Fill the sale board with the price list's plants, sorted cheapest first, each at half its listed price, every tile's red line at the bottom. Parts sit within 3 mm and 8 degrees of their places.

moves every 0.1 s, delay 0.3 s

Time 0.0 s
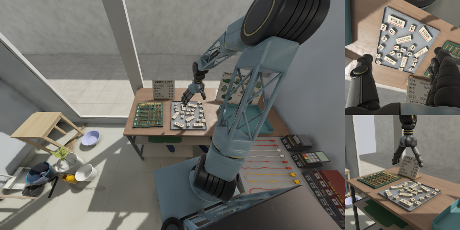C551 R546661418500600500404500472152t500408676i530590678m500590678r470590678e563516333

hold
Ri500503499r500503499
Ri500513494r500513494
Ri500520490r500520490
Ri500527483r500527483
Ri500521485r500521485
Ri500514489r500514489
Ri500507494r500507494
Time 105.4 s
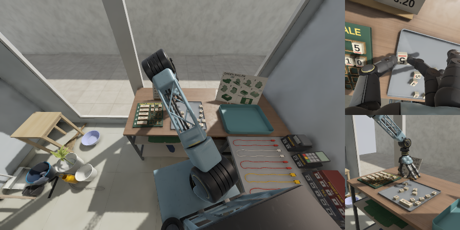C551 R503706456503600501595496531023t500475676i530615665m500521678r470614666e488562368

R486500488500465500500
R487500487500465500500
R486500487500464501500
R487500488499464501500
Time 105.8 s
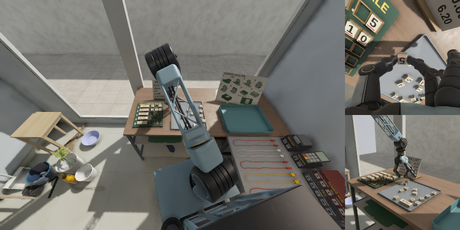C551 R497705452503600502570496572023t500475676i530615665m500521678r470614666e492557366

R487499488499465500500
R486499488500465500500
R486500488500464500500
R487500488500464500500
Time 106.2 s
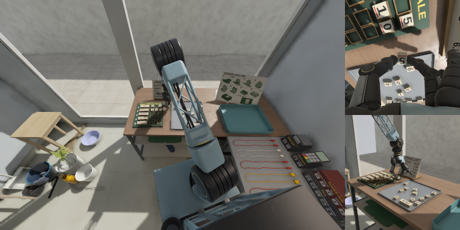C551 R490706446501600503515497599023t500475676i530615665m500521678r470614666e498551365

R486500488500465501500
R486499488500465500500
R487500488499464500500
R487501488499464500500
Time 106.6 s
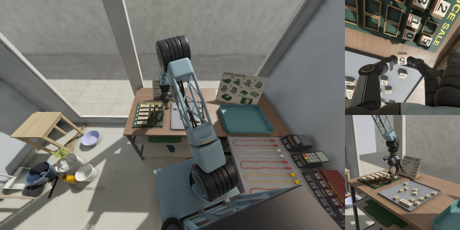C551 R484705440498600504461496592023t500475676i530615665m500521678r470614666e504548365

R487500488500465500500
R486499488500465501500e508498501
R486500488499465501500e508499502
R487501489499466500500e509501504
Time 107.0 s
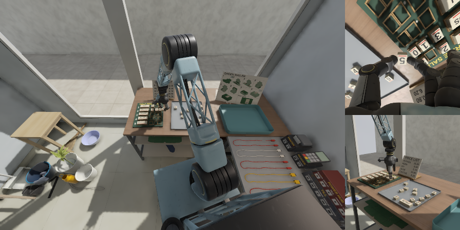C551 R478706435497600502418497557023t500475676i530615665m500521678r470614666e509547366

R489504491500471500500e508503505
R492507493500478500500e506505506
R495510495500487500500e502506506
R498510498500495500500e500506505
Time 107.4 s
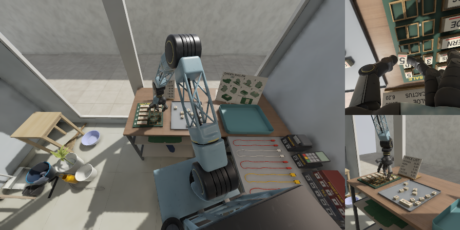C551 R473706431496600500401496515023t500475676i530615665m500521678r470614666e512547367

R500509499
R500506500
R500503500500500500500
hold
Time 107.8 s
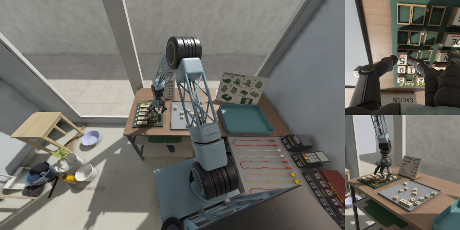C551 R471710429497600500400497498023t500475676i530615665m500521678r470614666e513550370

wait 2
R500501500
R500503500
R500504500
R500505500
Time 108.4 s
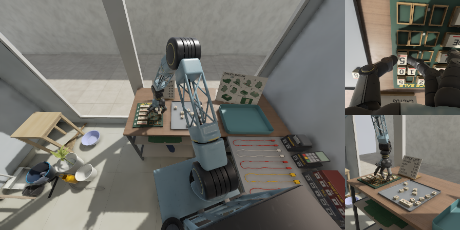C551 R471711429497600500400497498023t500475676i530615665m500521678r470614666e513551370

R500504500
Rm500498499r500504497
R500500500t500501500m500499500r500501499
Rt500499500m500501500r500501500
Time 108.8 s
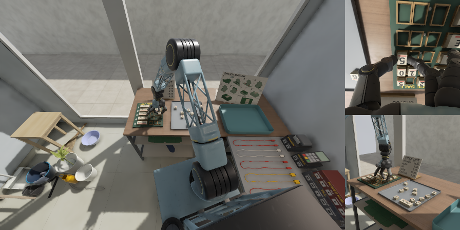C551 R471713429497600499400497498023t500475676i530615665m500521678r470614666e512552371

hold
Rt500499500m500501500r500501499
Rt500498500m500501500
Rm500501500
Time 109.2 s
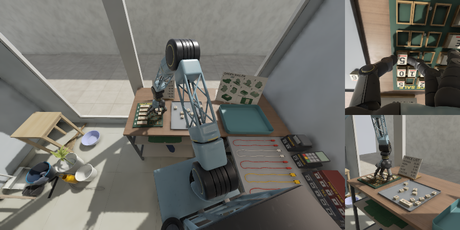C551 R471714429497600499400497498025t500474676i530615665m500523678r470614666e512552371

R500500500500499500500t500499500i500503498m500502500r500501499
Ri500506495r500506495
Ri500507494r500508494
Ri500506495r500507494
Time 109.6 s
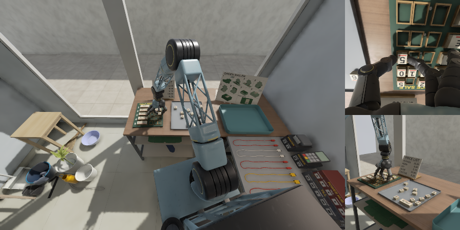C551 R471714429497600499400497497028t500473676i530616664m500524678r470615665e512552371

Rr500505496
Ri500502498
R500499500i500501499
R500496500
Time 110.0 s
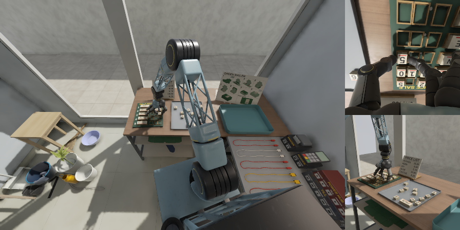C551 R471714429497600499400497497029t500473676i530624658m500525678r470624658e512552371

R500492499t500499500m500501500
R502488499t500498500m500502500
R506485499500501500500
R517486498500503500500
R531490496500506500500
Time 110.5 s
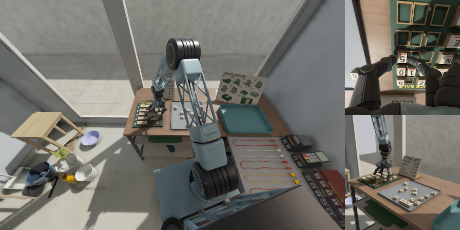C551 R471711429497600500400497497029t500472676i530625657m500525678r470624657e513550370

R545495494500508500500
R555498494500509500500
R559500493500510500500
R560500493500510500500
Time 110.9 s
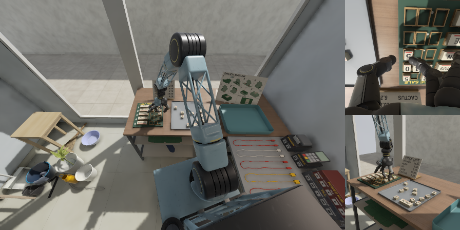C551 R478706428497600500400497502032t500471676i530625657m500527678r470624657e517545368

R559500492499510500500
R557500493499509500500
R549503494500508500500
R537506495500506500500
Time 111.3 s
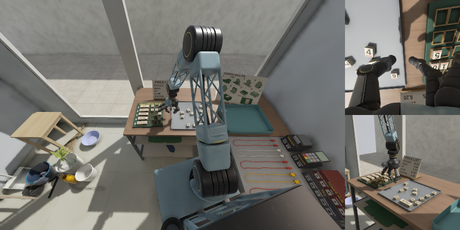C551 R506706424496600501402496518032t500471676i530625657m500527678r470624657e534539365

R522508498500504499500
R510508499
R502507499
R500505500
